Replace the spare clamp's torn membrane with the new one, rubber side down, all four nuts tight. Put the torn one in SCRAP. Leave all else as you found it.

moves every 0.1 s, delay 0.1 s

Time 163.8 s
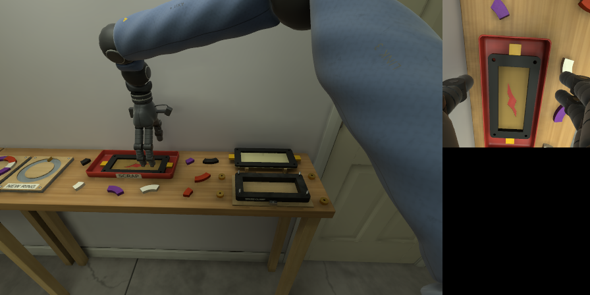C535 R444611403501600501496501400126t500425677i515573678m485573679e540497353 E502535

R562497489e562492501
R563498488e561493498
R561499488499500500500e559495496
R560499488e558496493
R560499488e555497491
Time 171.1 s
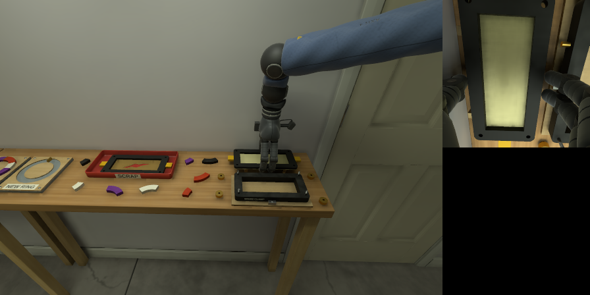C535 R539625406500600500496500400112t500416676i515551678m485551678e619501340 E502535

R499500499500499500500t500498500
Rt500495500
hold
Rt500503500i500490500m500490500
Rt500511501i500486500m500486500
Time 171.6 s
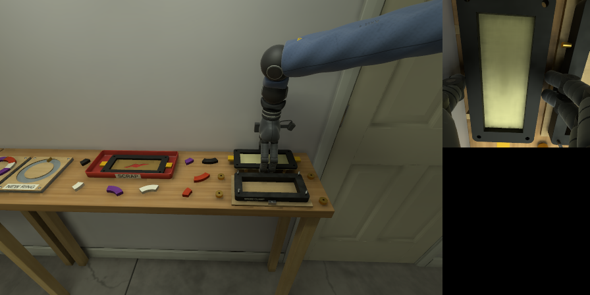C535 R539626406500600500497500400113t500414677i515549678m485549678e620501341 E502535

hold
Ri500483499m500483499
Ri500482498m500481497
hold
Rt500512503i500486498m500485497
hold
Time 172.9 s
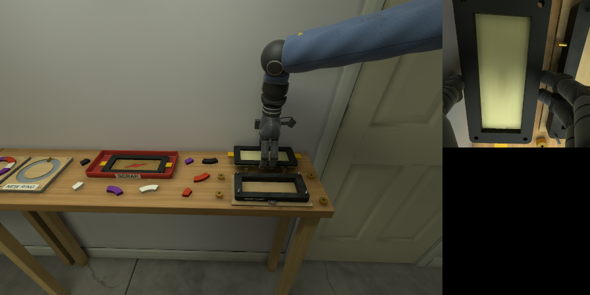C535 R539621406500600499497499400106t500414675i515542679m485542679e619498339 E502535

R498477490e504489492
R498484474e511493489
R498490458e518495486
R497494446e521497485
R497497442500501500500e521498485
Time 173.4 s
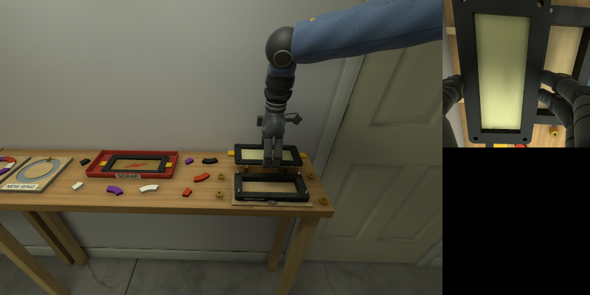C535 R539614390500600501496501400106t500413674i515541679m485541679e626493332 E502535

R497500447e518500487
R498501457e514501490
R498502471
R498501483
R498500492
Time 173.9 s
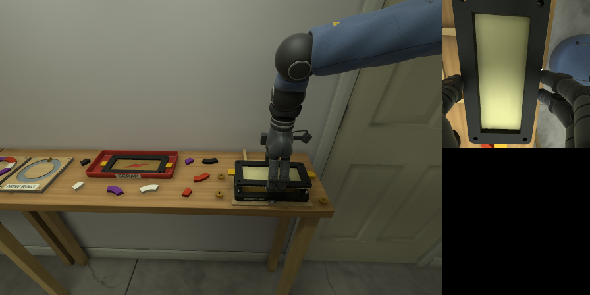C535 R538615371500600501496501400106t500413674i515541679m485541679e632493327 E502535

hold
hold
hold
R499501499499500499500
R499504499498499498500
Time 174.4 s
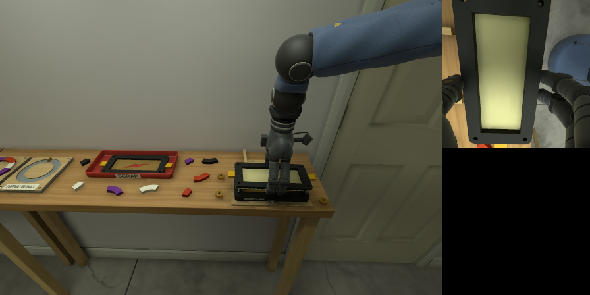C535 R538616370501600499496499400106t500413674i515541679m485541679e632493328 E502535

R499505499
R499503499500500499500
R499503499
R499504499
hold
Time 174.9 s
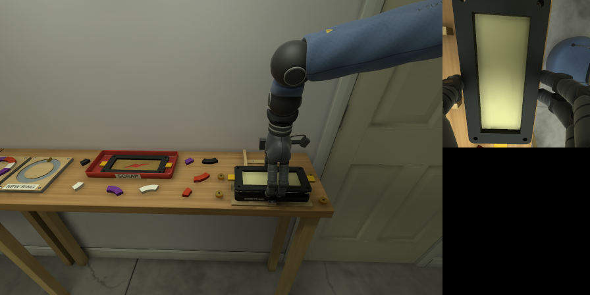C535 R538619370502600498496498400106t500413674i515541679m485541679e630495330 E502535

hold
hold
R499502498
R499505499
R499506499
R499505499
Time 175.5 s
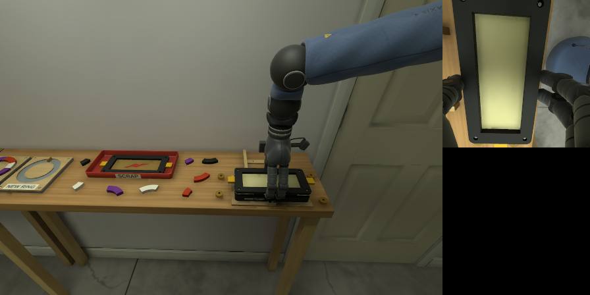C535 R538621370502600498496498400106t500413674i515541679m485541679e630496331 E502535

R499504499
R499502499
hold
hold
hold
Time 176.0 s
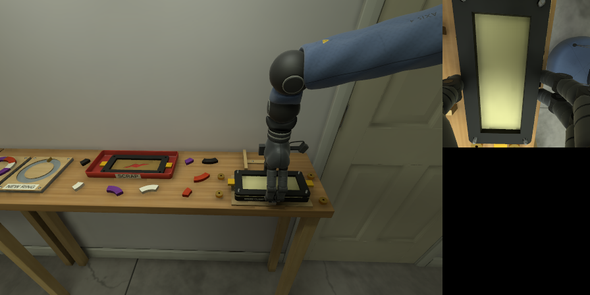C535 R538623370502600498496498400109t500411674i515543680m485543679e630497331 E502535

Rt500507502i500494499m500493499
Rt500501500i500500501m500500501
R499498499t500499500i500502500m500502500
Rt500498500i500503500m500503500
R499494499501500501500t500496499i500504499m500504499
R499489500502500502500t500497500i500511499m500511499e507496492
R500479501t500496501i500526499m500527499
R499473502t500498503i500531500m500530500
R498480502t500502502i500524499m500523499
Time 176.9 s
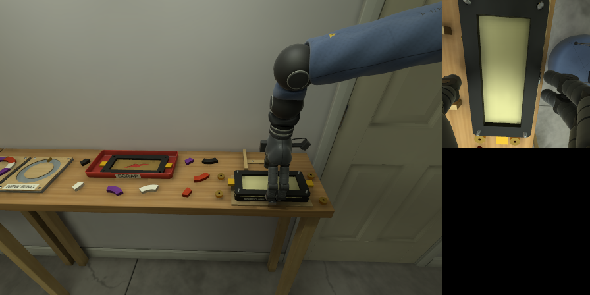C535 R538617370500600500496500400131t500406674i515560679m485560679e632493327 E502535

R498492500
Rt500506501
Rt500507501m500502500
Rt500511500i500496500m500495500
R499496499t500515500i500488500m500487500
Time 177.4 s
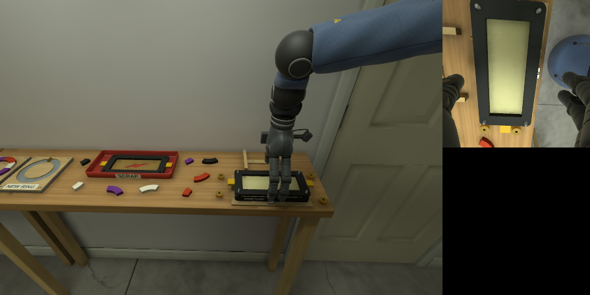C535 R538613371500600500496500400141t500414677i515577678m485577678e632492327 E502535

R498494499t500513500i500488500
R493493502500503500500t500510500i500488500m500487500
R487492505500505500500t500507500i500488500m500487500
R480494508500506499500t500506500i500488500m500487500
R475496510500506499500t500507500i500488500m500487500e478497514
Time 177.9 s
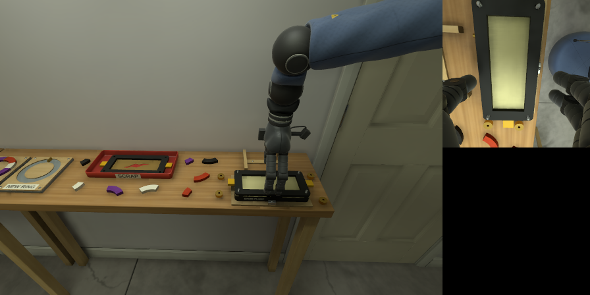C535 R534611373500600500491500400105t500431677i515560678m485558678e628491329 E502535

R472498511500505500500t500509500i500488500m500488500e476498515
R472498512500505500500t500510500i500488500m500488500
R473499511500506500500t500510500i500488500m500488500
R473499511501506500500t500510500i500488500m500488500
R474498511501506500500t500510500i500488500m500488500
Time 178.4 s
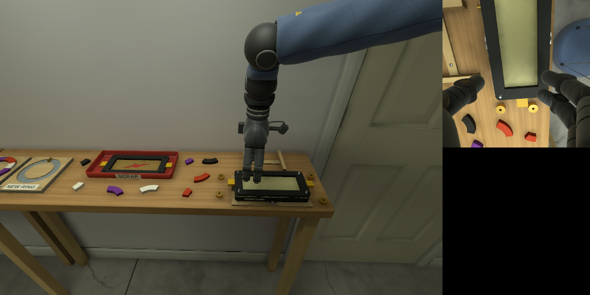C535 R520611379501600499481499402075t500444677i515542678m485540678e614491337 E502535

R473498511500506500500t500511500i500488500m500489500
R472499511500506501500t500512500i500495500m500495500e477503512
R473500511501506501500t500512500i500495500m500496500
R474499511501506500500t500512500i500496500
R474500511501505500500t500505500i500499500m500499500
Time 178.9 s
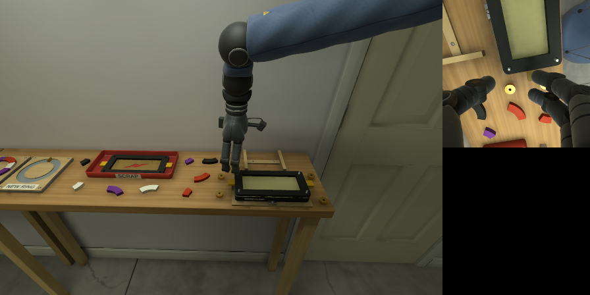C535 R506611385500600500470500405046t500461677i515530678m485529678e601491344 E502535

R478503509500505500500t500507498i500493499m500494499
R483507506500505500500t500504499i500499500m500499500
R491513503501504500500t500508498i500495499m500496499
R496519500t500516496i500489497m500489497
R499523498t500500501i500501500m500501500e499514507
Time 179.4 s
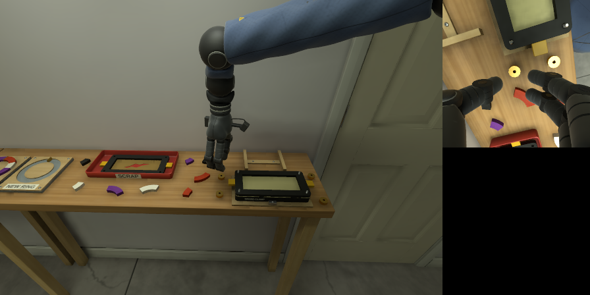C535 R498617389500600500462500408027t500474675i515523677m485523677e594496349 E502535

R499523498t500497502i500504501m500505501e499513507
R499513499m500508502
hold
hold
hold
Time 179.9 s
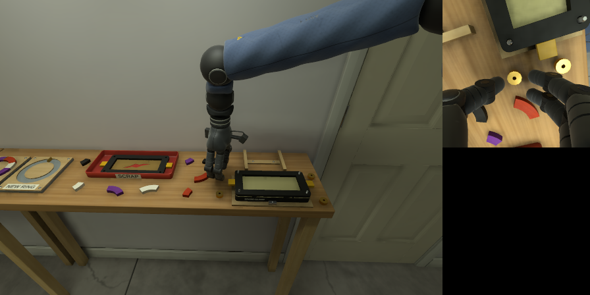C535 R498623389500600500462500407033t500471677i515527678m485527678e594499350 E502535

R501505501t500504500i500496500m500496500
R502510503t500505500
R501511502t500505500i500495500m500495500
R499508500t500505500i500495500m500496500
R499505499t500505500i500495500m500496500
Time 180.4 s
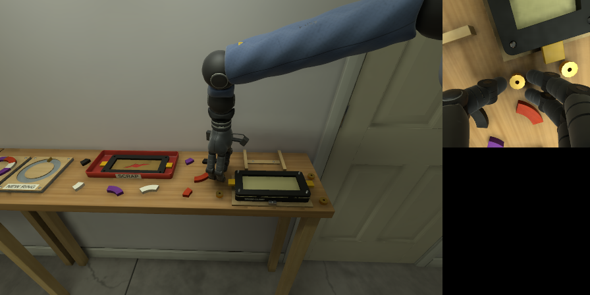C535 R499627390500600500462500407024t500476677i515523678m485523678e594502352 E502535

R499502499t500505500i500495500m500496500
Rt500505500i500495500m500496500
Rt500505500i500495500m500496500
Rt500499500i500501500m500495500
Rt500502499i500499499m500499500
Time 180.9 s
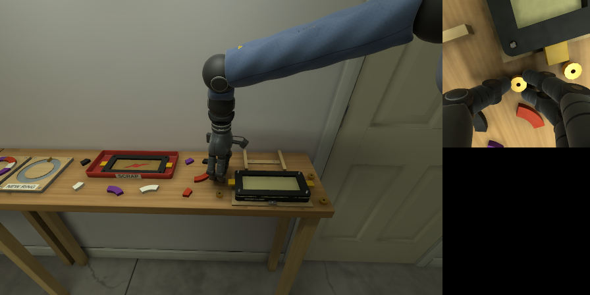C535 R499628390500600500462500407014t500481677i515518679m485518678e594503352 E502535

Rt500507497i500495498m500497498
Rt500512495i500491497m500495497
Rt500511496
Rm500494498
R499495499t500509497
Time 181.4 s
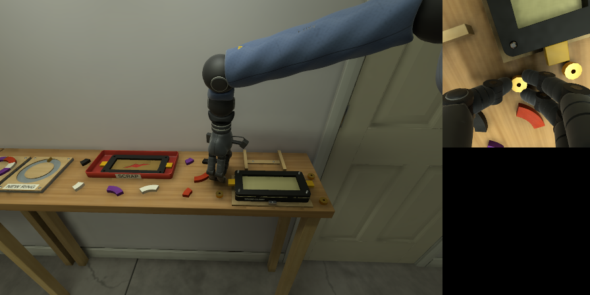C535 R499629390500600500462500407012t500483676i515517678m485517677e594503352 E502535

R499490499
R499480499
R499472499
R499468499e501482491
R500470499500496500500e500483491
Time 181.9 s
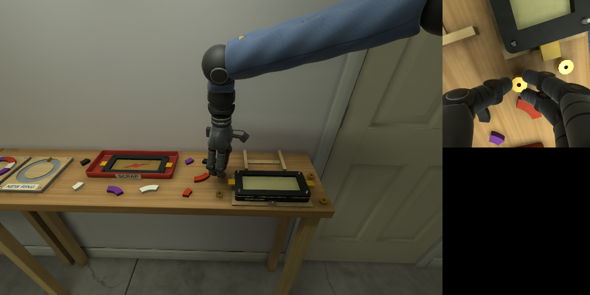C535 R499620390500600500462500407012t500483676i515517678m485517677e595497349 E502535

R501478498500479500500e500483491
R503488498499461500500e498485492
R505493497500452500500i500491497m500493498e499485491
R507496496500450500500t500511496i500490497m500492498e502486491
R509497496500450500500t500512495i500489496m500491497e503487491
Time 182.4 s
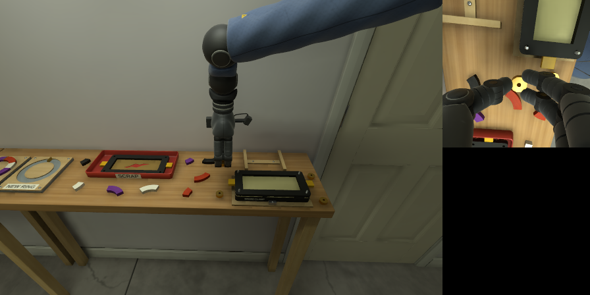C535 R501611389500600500519500402012t500483676i515517678m485517677e595487343 E502535

R509498497500450501500t500513495e502487491
R508499496500450501500
R508499495500450500500
R508498496500450500500e499487491
R508498496500450501500e499486490
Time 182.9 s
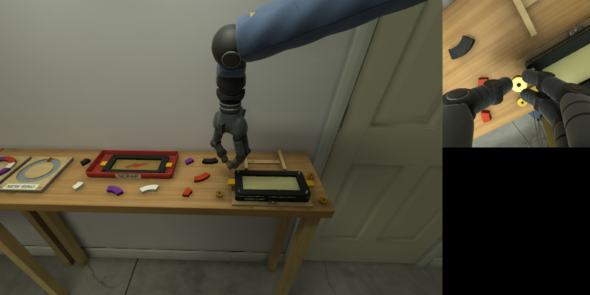C535 R506611388500600500590500457011t500483676i515517678m485517678e595479338 E502535

R508498496500450501500
R508499496500450501500
R508500497500450500500e497488492
R508501496501450500500e495487491
R506502496501450501500e495488492
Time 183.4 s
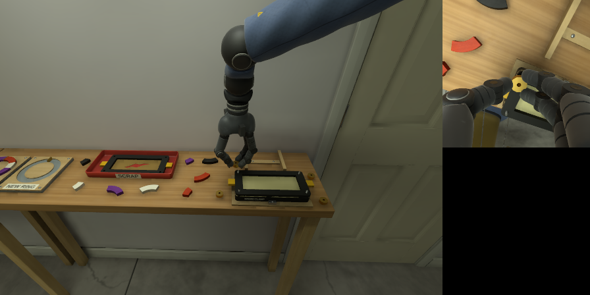C535 R511612387500600500589500546011t500483676i515517678m485517678e594471333 E502535

R504504496500454501500
R502504498500471500500
R500504499
R499502500500498500500t500510496i500490496m500493497
Rt500508497i500492497m500494498
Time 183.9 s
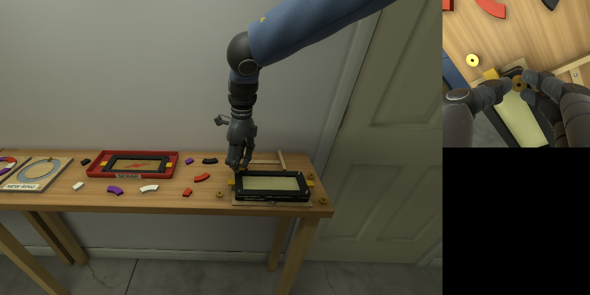C535 R513614386500600500552500585011t500483676i515517678m485517678e592469331 E502535

R499498499
hold
hold
hold
R499500499
R498502498
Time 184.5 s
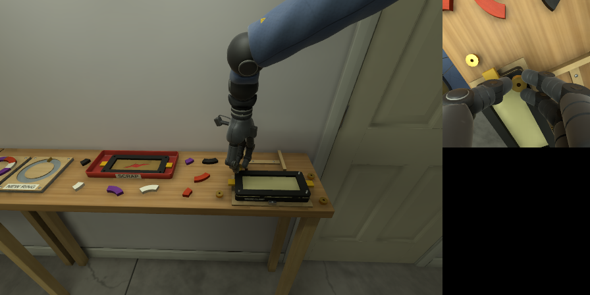C535 R513614386500600500552500585012t500483676i515517678m485517677e592469332 E502535

R498503498
R499504499
R499503500
R499502499
R499501499
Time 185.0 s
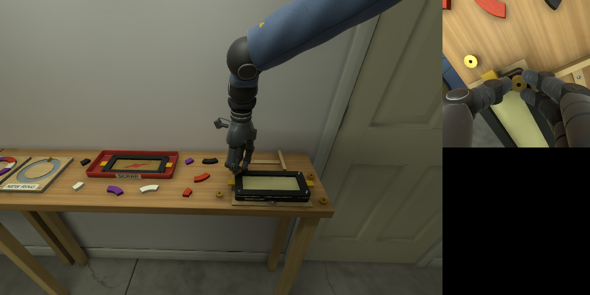C535 R513617386500600500552500585012t500483676i515517678m485517677e592471333 E502535

hold
hold
R499500500500521500500t500512495i500490496m500492497e511515508
R498500500500542499500t500515494i500488496m500490496
R499500500500551499500
R499499501500552499500
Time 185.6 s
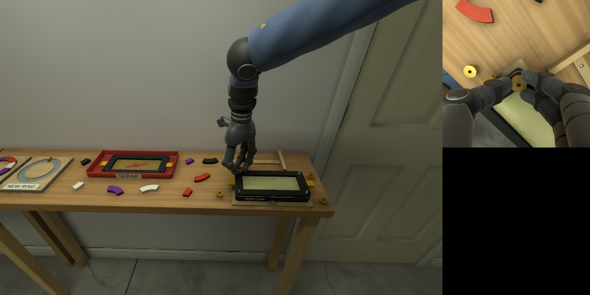C535 R512617386500600500581500559011t500483676i515516678m485517677e596476336 E502535

R499500501500552499500
R500500500500551499500e509516508
R500500500500551500500
R500500500500550500500e509516507
R501500500500549499500
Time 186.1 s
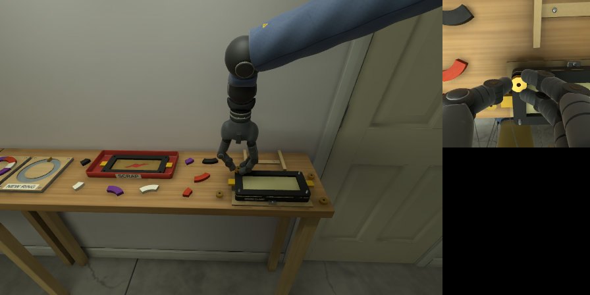C535 R512617387499600500595501468011t500483676i515516678m485516677e602484339 E502535

R501500500500549499500
R500500499500549499500e507514506
R501500499500549499500
R500500499500549499500
R501500498500549500500e507515505
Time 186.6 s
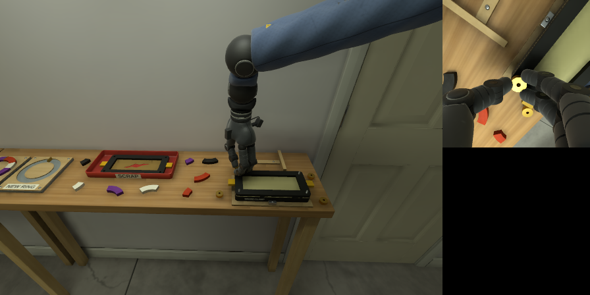C535 R513617387500600501525501403011t500483676i515516678m485516677e606492342 E502535

R501499498500549500500
R500500498499549499500
R500500498499548499500e504514506
R499500498500548500500
R499500497500549500500e506513504
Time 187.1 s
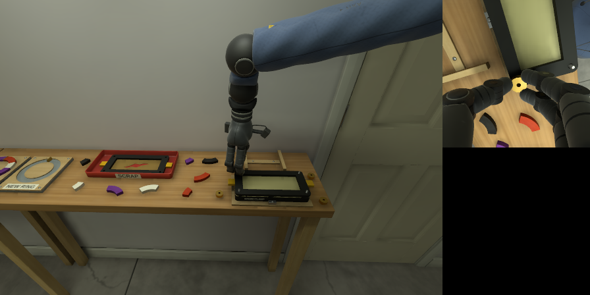C535 R513617387500600500447500415011t500483676i515516678m485516677e609498344 E502535

R499500498500549500500
R498500498500549499500
R498500498499549500500e503511504
R498500498499549500500
R498499498500549500500
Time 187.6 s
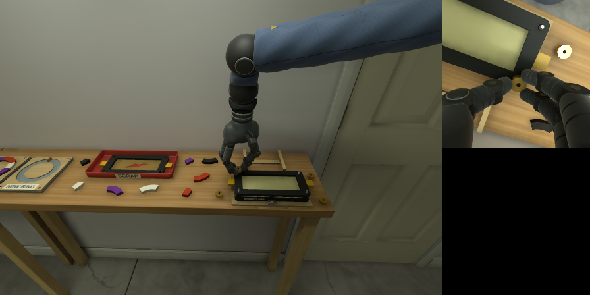C535 R514617386500600500400500490011t500483676i515516678m485516677e611503346 E502535

R497500499500549500500
R497500500500549500500e502512504
R497499500500549499500
R497500500500549499500
R497500501500548500500e503511503
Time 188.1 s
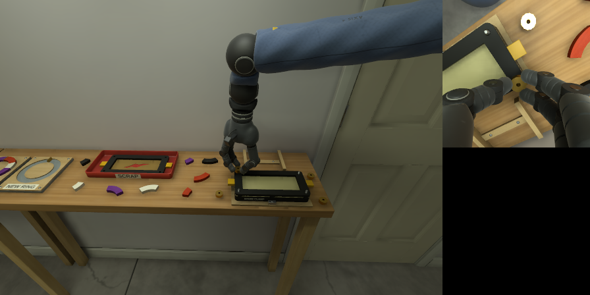C535 R513617386500600500431501573011t500483677i515516678m485516677e612509348 E502535

R498500501501540500500
R498500501501521500500t500516493m500493498
hold
hold
R499499501t500513495i500492497m500494498e499496499
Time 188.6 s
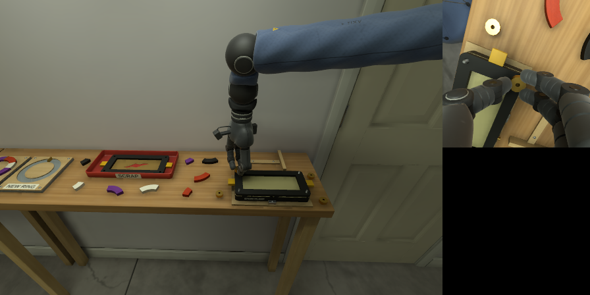C535 R513617386500600500471500596011t500482677i515515678m485515677e613511349 E502535

Rt500505498i500497499m500498499e498491497
Rt500499500i500501500m500501500e497489497
R499498501500496500500t500498500i500502500m500502500e497489497
R499498500500479500500t500498500i500504500m500504500e498490497
R499499500501461500500t500497500i500505500m500505500
